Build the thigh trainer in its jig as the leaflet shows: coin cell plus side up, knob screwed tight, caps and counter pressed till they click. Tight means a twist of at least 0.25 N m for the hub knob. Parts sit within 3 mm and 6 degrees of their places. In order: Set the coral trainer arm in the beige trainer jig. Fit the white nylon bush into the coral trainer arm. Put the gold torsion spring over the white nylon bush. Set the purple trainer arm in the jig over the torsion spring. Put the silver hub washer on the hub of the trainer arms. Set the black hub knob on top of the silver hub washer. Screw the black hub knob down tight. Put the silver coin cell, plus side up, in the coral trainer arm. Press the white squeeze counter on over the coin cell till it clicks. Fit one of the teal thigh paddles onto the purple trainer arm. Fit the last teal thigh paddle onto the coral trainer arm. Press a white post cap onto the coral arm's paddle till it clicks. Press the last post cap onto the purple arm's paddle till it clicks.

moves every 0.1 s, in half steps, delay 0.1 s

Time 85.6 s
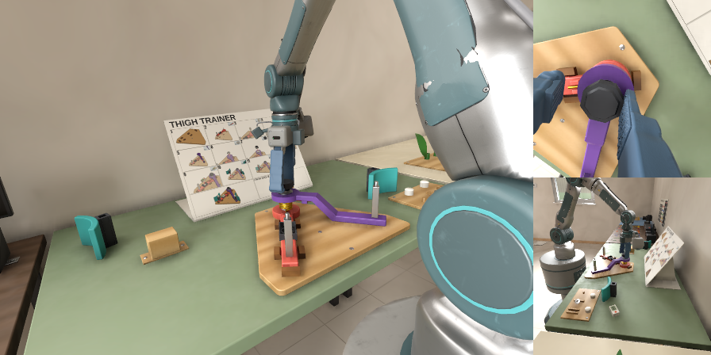C517 R509562420499600499540501591063e537445346

R502498513500470498500
R491496506503440496500
R480496500502412498500
R473498495502394500500
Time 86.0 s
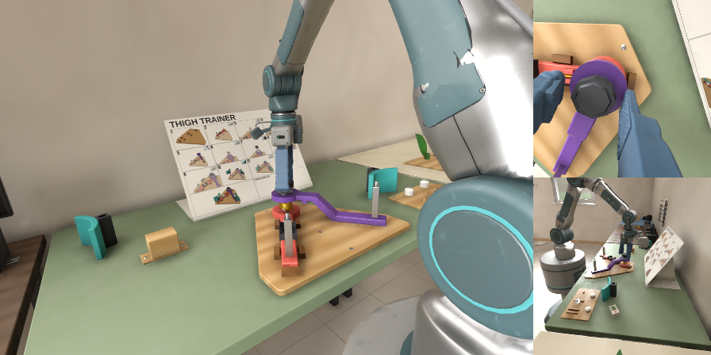C517 R508562423500600500512500599063e536446347

R471498490500388500500
R472496486500386500500
R477496481500386500500
R482498476500386500500
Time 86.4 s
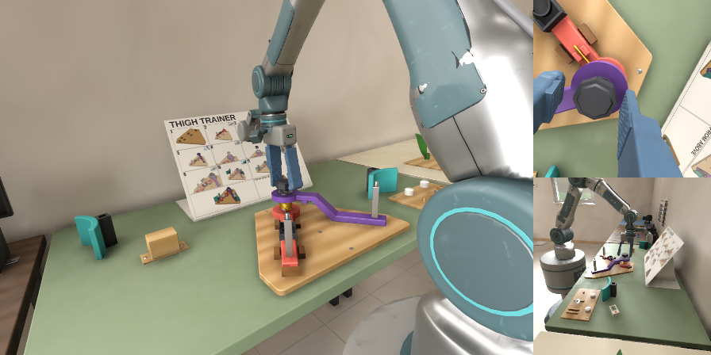C517 R503562421500600500435500576063e534447347

R487498473500386500500
R491498472500386500500
R498498469500386502500
R504498468500386502500
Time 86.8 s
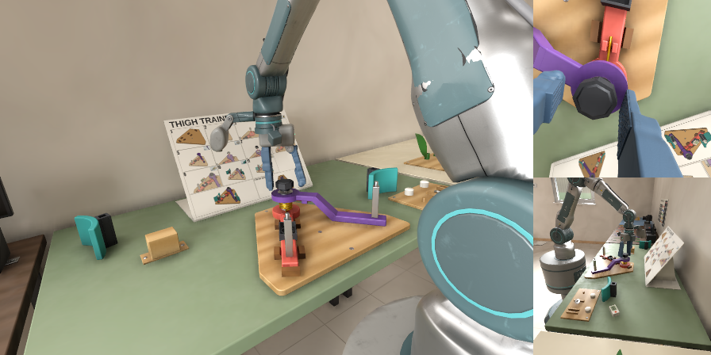C517 R500562415500600500400500503063e533445344

R510498469500386500500
R516498472500386498500
R521496478500386498500
R526498483498386500500
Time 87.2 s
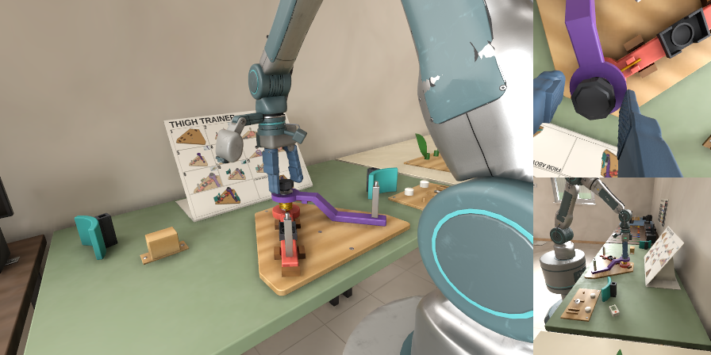C517 R502562410500600501430500428063e535443339

R529498487498386500500
R530498492500386498500
R531498498500386498500
R530498504500386498500
